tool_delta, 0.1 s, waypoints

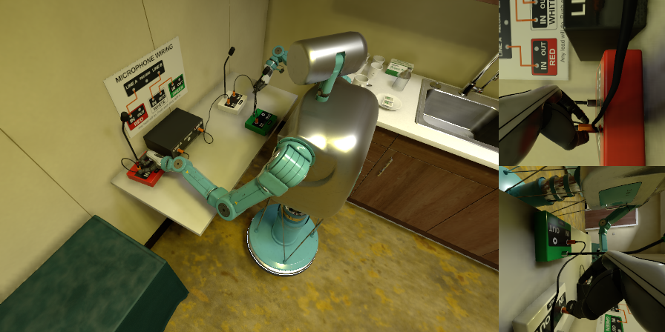R 80 827 1179, -64 77 -2, -7 -8 -99, 23, tips 15 20 124, 15 73 126, 6 44 74. L -432 897 650, -78 57 -24, 53 40 -75, 3, tips 5 -32 123, 17 -56 125, 7 -45 63. Base. Camera 960, 5 80 60, 100 -6 0

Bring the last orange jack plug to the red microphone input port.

R500500500501499501499t500499501i500500500m500499500 L497500498501503517511t504508501i499488500m500500502 B500500500
